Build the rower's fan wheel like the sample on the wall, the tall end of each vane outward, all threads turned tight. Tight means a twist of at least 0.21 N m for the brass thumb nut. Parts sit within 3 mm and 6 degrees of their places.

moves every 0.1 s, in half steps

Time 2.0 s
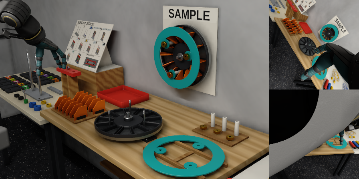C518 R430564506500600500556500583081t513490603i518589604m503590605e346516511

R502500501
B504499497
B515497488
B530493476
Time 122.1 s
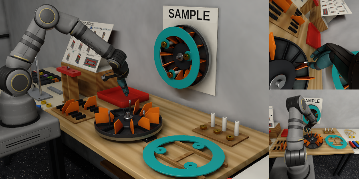C518 R484620604526597503487500599016t513525605i518553605m504554605e416528564

R403500598501468503500
R402500600501468503500
R403498598499468502500
R403498598499466502500
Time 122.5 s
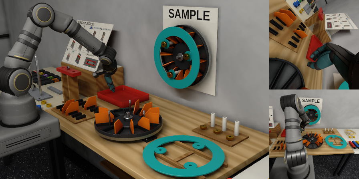C518 R468620621524597508469500595016t513525605i518553605m504554605e411527567

R403500598500468500500
R403502598502468501500
R405512595502468501500
R408526590501468503500
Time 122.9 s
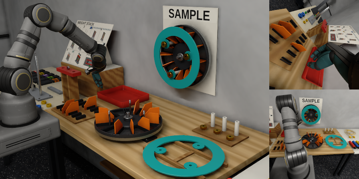C518 R452620637522597512452500588016t513525605i518553605m504554605e408528571

R423544576499470502500e497530549
R445560554500474500500e506536548
R468560532500482500500e511536540
R486552513502488501500e515528527
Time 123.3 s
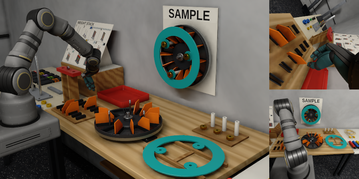C518 R442627647520597514440501580016t513525605i518553605m504554605e408533578

R495532504
R501516498
hold
hold
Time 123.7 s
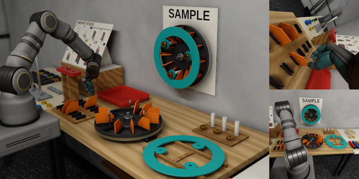C518 R440633648519597515437500578016t513525605i518553605m504554605e410535581

hold
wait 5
R503510499
R506522499
R506534499
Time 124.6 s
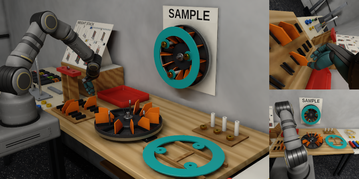C518 R441634648519597515437500578016t513525605i518553605m504554605e410536581

R503540499
R501536498501500498500
R501528498
R501516498
